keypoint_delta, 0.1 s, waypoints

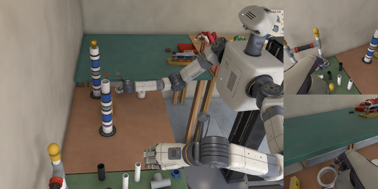R -96 977 1336, -56 74 36, 53 -1 85, 33, tips 15 14 124, 14 78 126, 6 45 64, -10 41 58, -21 41 52. L 108 647 531, -1 85 53, 100 1 -1, 96, tips 15 12 123, 21 -106 124, 4 -106 125, -13 -107 122, -28 -104 102. Camera 1015, 3 61 80, 100 -5 0

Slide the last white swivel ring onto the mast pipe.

R508469507500502475468502457t501508499i501493500m500500500r501500500l501500500 L499500499
